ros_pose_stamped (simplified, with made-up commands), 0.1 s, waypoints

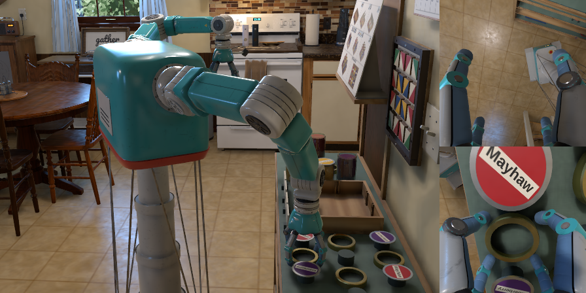R 254 -475 25, 0 0 -100, 28 -96 0, 80, tips 0 -47 123, 47 0 123, 0 46 124, -47 0 123. L 390 342 308, 0 0 -100, 53 -85 0, 126, tips 0 73 123, 73 0 123, 0 -73 123, -73 0 123. Base. Camera -349 -1399 687, 36 87 -32, 92 -39 -2
right_pose: {position: {x: 0.2536, y: -0.4752, z: 0.0252}, orientation: {x: -0.990, y: -0.143, z: 0.002, w: 0.002}}
right_gripper: {position: 0.0801}
right_thumb: {thumb_x: 0.0000, thumb_y: -0.0471, thumb_z: 0.1233}
right_index: {index_x: 0.0465, index_y: 0.0000, index_z: 0.1231}
right_middle: {middle_x: 0.0000, middle_y: 0.0464, middle_z: 0.1235}
right_ring: {ring_x: -0.0466, ring_y: 0.0000, ring_z: 0.1231}
left_pose: {position: {x: 0.3897, y: 0.3421, z: 0.3078}, orientation: {x: 0.962, y: 0.273, z: -0.001, w: 0.001}}
left_gripper: {position: 0.1261}
left_thumb: {thumb_x: 0.0000, thumb_y: 0.0727, thumb_z: 0.1231}
left_index: {index_x: 0.0728, index_y: 0.0000, index_z: 0.1231}
left_middle: {middle_x: 0.0000, middle_y: -0.0728, middle_z: 0.1231}
left_ring: {ring_x: -0.0728, ring_y: 0.0000, ring_z: 0.1231}
base: {forward: 0.0000, left: 0.0000, turn_left: 0.000}

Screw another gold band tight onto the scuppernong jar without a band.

right_pose: {position: {x: 0.2534, y: -0.4751, z: 0.0225}, orientation: {x: -0.990, y: -0.143, z: 0.001, w: 0.001}}
right_gripper: {position: 0.0774}
right_thumb: {thumb_x: 0.0000, thumb_y: -0.0476, thumb_z: 0.1233}
right_index: {index_x: 0.0457, index_y: 0.0000, index_z: 0.1230}
right_middle: {middle_x: 0.0000, middle_y: 0.0455, middle_z: 0.1235}
right_ring: {ring_x: -0.0457, ring_y: 0.0000, ring_z: 0.1231}
left_pose: {position: {x: 0.3896, y: 0.3428, z: 0.3078}, orientation: {x: 0.964, y: 0.268, z: -0.002, w: 0.000}}
